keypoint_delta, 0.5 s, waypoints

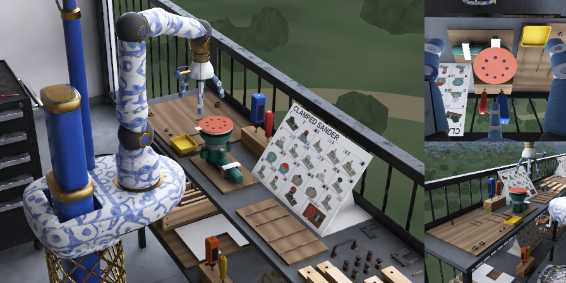R -38 1013 2036, 0 100 0, 1 0 100, 142, tips 0 -82 147, 71 41 147, -71 41 146. Base. Camera 1298, 0 50 86, 100 0 0

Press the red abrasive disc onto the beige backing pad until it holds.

done
